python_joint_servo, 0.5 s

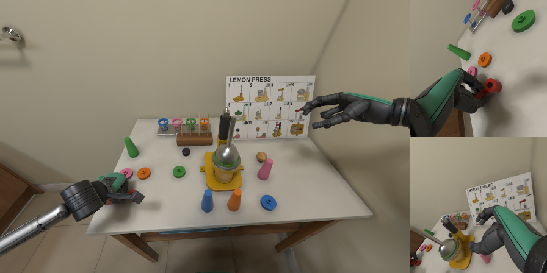R joints -4 53 37 118 96 -68 38, 456 -325 292, 15 82 -56, 98 -18 -1, 53, tips 15 13 125, 23 80 125, 6 80 125, -10 40 66, -21 39 59. L joints 11 63 -33 132 15 -76 54, 408 261 18, -1 21 -98, -100 -2 1, 12, tips 15 -32 124, 24 -59 126, 7 -59 125, -10 -40 66, -21 -39 59. Torso joints 227. Base. Camera 151 -7 523, 73 -7 -68, -8 -100 1
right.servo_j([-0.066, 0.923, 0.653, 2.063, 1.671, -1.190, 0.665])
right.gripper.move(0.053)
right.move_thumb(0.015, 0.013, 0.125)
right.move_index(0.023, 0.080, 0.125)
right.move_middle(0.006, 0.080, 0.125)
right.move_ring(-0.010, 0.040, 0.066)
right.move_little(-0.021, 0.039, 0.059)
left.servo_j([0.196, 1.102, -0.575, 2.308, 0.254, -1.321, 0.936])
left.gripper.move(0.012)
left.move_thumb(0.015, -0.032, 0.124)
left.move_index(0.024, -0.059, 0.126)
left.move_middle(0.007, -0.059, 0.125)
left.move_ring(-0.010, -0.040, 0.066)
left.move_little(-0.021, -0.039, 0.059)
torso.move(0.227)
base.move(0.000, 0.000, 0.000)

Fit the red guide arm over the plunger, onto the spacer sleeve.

right.gripper.move(0.052)
right.move_thumb(0.015, 0.012, 0.125)
right.move_index(0.023, 0.081, 0.125)
right.move_little(-0.021, 0.040, 0.058)
left.servo_j([0.217, 1.128, -0.536, 2.356, 0.315, -1.368, 0.926])
left.gripper.move(0.000)
left.move_thumb(0.017, -0.051, 0.118)
left.move_index(0.022, -0.047, 0.122)
left.move_middle(0.006, -0.052, 0.121)
left.move_ring(-0.010, -0.040, 0.060)
left.move_little(-0.020, -0.040, 0.054)
